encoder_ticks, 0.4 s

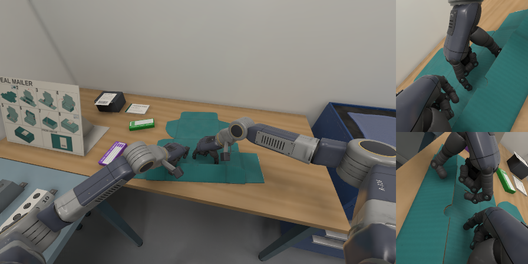R joints 31 77 -99 78 97 -45 -30, 523 -34 16, 0 -1 -100, 34 94 -1, 56, tips 16 0 125, 14 97 125, 6 44 75, -10 40 66, -21 39 60. L joints 48 50 -87 106 36 -62 22, 489 68 37, 10 -7 -99, -84 53 -12, 30, tips 16 -16 107, 16 -78 108, 6 -44 75, -10 -40 66, -22 -39 60. Torso joints 582. Base. Camera 111 0 587, 71 0 -70, -1 -100 0
2406,2928,917,2938,3150,1537,1707,56,16,0,125,14,97,125,6,44,75,-10,40,66,-21,39,60,2596,2613,1063,3259,2456,1345,2304,30,16,-16,107,16,-78,108,6,-44,75,-10,-40,66,-22,-39,60,582,0,0,2048

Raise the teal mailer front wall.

2415,2905,909,2932,3150,1545,1679,26,16,23,124,15,73,126,6,44,72,-10,40,63,-21,39,57,2694,2646,1052,3357,2546,1360,2234,28,13,-17,106,15,-78,109,6,-44,75,-10,-40,66,-21,-39,60,580,0,0,2048
